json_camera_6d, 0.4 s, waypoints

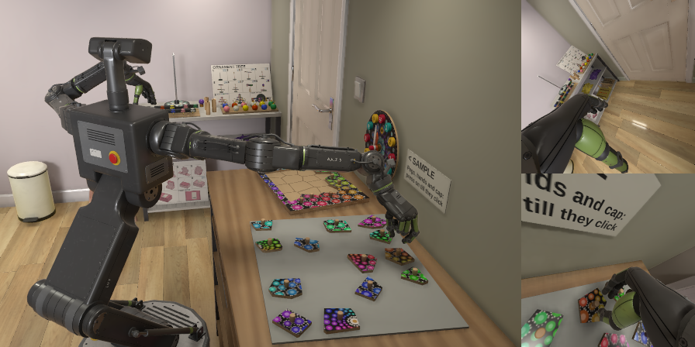R 388 173 1282, -1 92 40, 77 26 -58, 25, tips 15 27 124, 24 67 125, 6 66 125, -10 40 66, -22 39 60. L -494 -291 1950, 0 92 40, -49 35 -80, 96, tips 15 12 123, 21 -106 124, 4 -106 125, -13 -107 122, -28 -104 102. Base. Camera 748, 0 -92 -40
{"right": {"position": [0.388, 0.173, 1.282], "rotation": [0.634, -0.306, 0.710, 0.773, 0.258, -0.579], "gripper": 0.025, "thumb": [0.015, 0.027, 0.124], "index": [0.024, 0.067, 0.125], "middle": [0.006, 0.066, 0.125], "ring": [-0.010, 0.040, 0.066], "little": [-0.022, 0.039, 0.060]}, "left": {"position": [-0.494, -0.291, 1.950], "rotation": [0.869, 0.198, -0.453, -0.494, 0.346, -0.798], "gripper": 0.096, "thumb": [0.015, 0.012, 0.123], "index": [0.021, -0.106, 0.124], "middle": [0.004, -0.106, 0.125], "ring": [-0.013, -0.107, 0.122], "little": [-0.028, -0.104, 0.102]}, "base": [0.000, 0.000, 0.000]}

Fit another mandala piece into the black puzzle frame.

{"right": {"position": [0.389, 0.180, 1.280], "rotation": [0.642, -0.299, 0.706, 0.767, 0.257, -0.589], "gripper": 0.025, "thumb": [0.015, 0.026, 0.124], "index": [0.024, 0.067, 0.126], "middle": [0.006, 0.066, 0.125], "ring": [-0.010, 0.040, 0.066], "little": [-0.021, 0.039, 0.059]}, "left": {"position": [-0.494, -0.291, 1.950], "rotation": [0.869, 0.198, -0.453, -0.494, 0.344, -0.798], "gripper": 0.096, "thumb": [0.015, 0.012, 0.123], "index": [0.021, -0.106, 0.124], "middle": [0.004, -0.106, 0.125], "ring": [-0.013, -0.107, 0.122], "little": [-0.028, -0.104, 0.102]}, "base": [0.000, 0.000, 0.000]}
